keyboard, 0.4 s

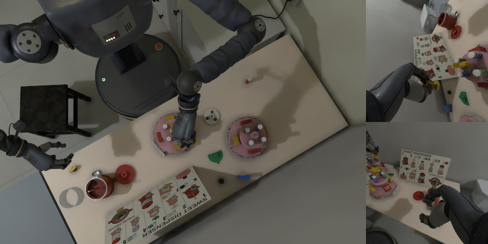R -417 999 23, 46 85 25, 54 -4 -84, 30, tips 15 24 124, 24 69 125, 7 69 125, -10 40 66, -21 39 59. L 28 953 66, 44 80 -40, 63 3 77, 4, tips 16 -39 122, 23 -59 125, 8 -58 124, -10 -42 56, -22 -42 51. Camera 1201, 0 99 13, 100 0 0

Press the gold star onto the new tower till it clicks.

L> d79 r1 w8 q17 x4
